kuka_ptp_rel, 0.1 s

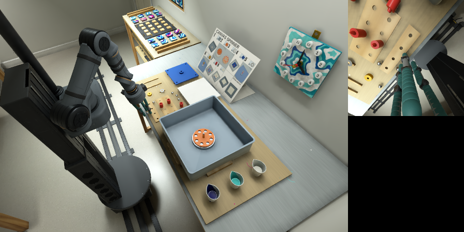R joints 99 -136 48 123 -90 8 132, 340 28 857, 19 0 -98, -17 -98 -3, 30. Torso joints 827. Base. Camera 228 -768 1737, 21 60 -77, 90 -43 -9

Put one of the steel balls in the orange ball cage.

PTP_REL {A1 -0.50, A2 0.53, A3 0.60, A4 -0.29, A5 -1.44, A6 -0.11, A7 1.25}
